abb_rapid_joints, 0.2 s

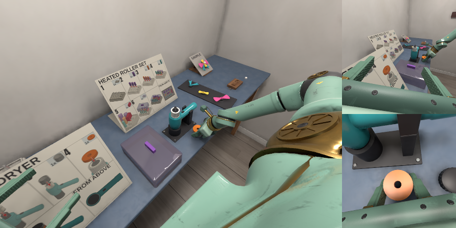R joints 36 82 -83 100 -147 15 37, 378 -457 20, 53 13 -84, 25 -97 1, 51. L joints -8 28 -8 142 83 -55 149, 349 83 291, 51 -85 -13, -85 -48 -23, 110. Torso joints 437. Base. Camera 99 -52 626, 54 -45 -71, -64 -77 0
T_ROB_R: MoveAbsJ [36.2,81.9,-82.5,100.2,-147.1,15.4,37.5], vmax, fine, tool0;
T_ROB_R: g_MoveTo 51.2;
T_ROB_L: MoveAbsJ [-7.8,27.5,-8.4,141.9,82.8,-55.4,149.5], vmax, fine, tool0;
T_ROB_L: g_MoveTo 110.0;
Set_torso [436.8];
Set_base [0.0,0.0,0.0];

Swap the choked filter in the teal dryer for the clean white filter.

T_ROB_R: MoveAbsJ [36.4,82.2,-82.6,100.4,-146.6,15.5,37.0], vmax, fine, tool0;
T_ROB_R: g_MoveTo 41.3;
Set_base [0.0,0.1,0.0];
